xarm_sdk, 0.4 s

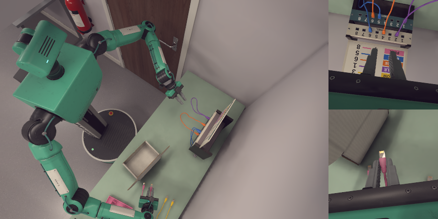R 617 -324 109, -15 68 -71, 98 21 -1, 12. L 616 245 310, 74 -23 -63, 30 95 0, 23. Base. Camera 628 -257 1396, -9 35 -93, 94 35 4
right.set_servo_cartesian([617.3, -323.6, 109.3, -179.5, -44.4, 101.7])
right.set_gripper_position(96)
left.set_servo_cartesian([616.0, 244.8, 309.8, -180.0, 51.2, 162.6])
left.set_gripper_position(181)
base.move(0.0, 0.0, 0.0)

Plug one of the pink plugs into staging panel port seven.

right.set_servo_cartesian([619.6, -320.0, 217.5, -176.2, -39.4, 117.3])
right.set_gripper_position(0)
left.set_servo_cartesian([616.5, 245.1, 309.4, -179.9, 51.1, 162.7])
base.move(0.0, -0.1, 0.0)
